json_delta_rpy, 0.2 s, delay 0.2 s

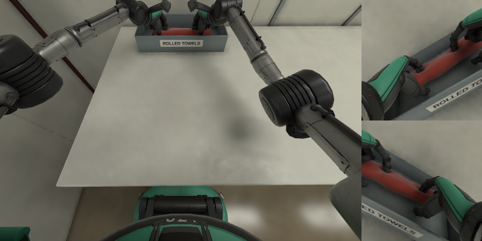R 821 -72 834, 26 24 -94, 96 7 28, 53, tips 15 13 124, 24 80 126, 6 83 125, -10 40 66, -22 39 59. L 816 77 836, 26 -25 -93, -95 8 -29, 53, tips 15 -13 125, 24 -81 126, 6 -81 125, -10 -41 65, -21 -39 59. Base. Head 0 46. Camera 190 0 1156, 48 0 -88, 0 -100 0

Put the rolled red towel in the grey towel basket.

{"right": {"position": {"x": 0.5, "y": 0.0, "z": 5.1}, "grip": 0.54, "middle": {"middle_x": -0.5, "middle_y": -1.0, "middle_z": 0.0}}, "left": {"position": {"x": -0.7, "y": -0.2, "z": 5.1}}}
